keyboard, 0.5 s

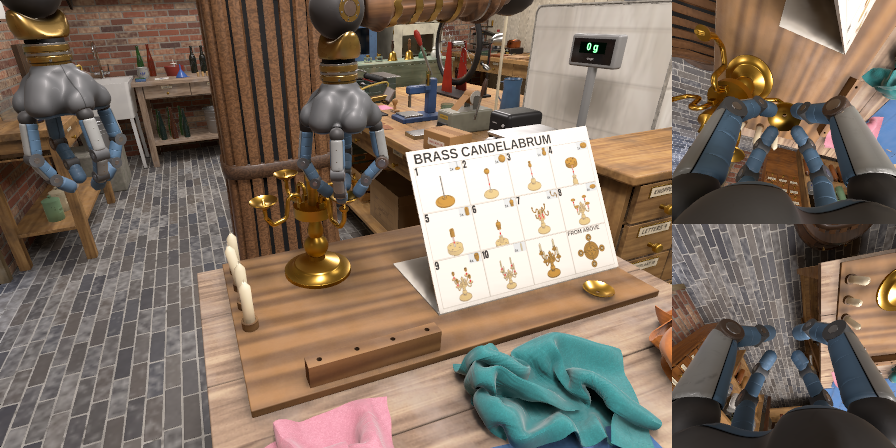R -431 230 688, 0 100 0, 81 0 -58, 40, tips 0 -30 179, 30 0 179, 0 30 179, -30 0 179. L 1 277 709, 0 100 0, 99 0 -12, 34, tips 0 27 178, 28 1 178, 0 -27 178, -28 1 178. Base. Camera 515, -2 44 90, 100 4 0

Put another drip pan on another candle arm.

L> a1 f5 s1 x15
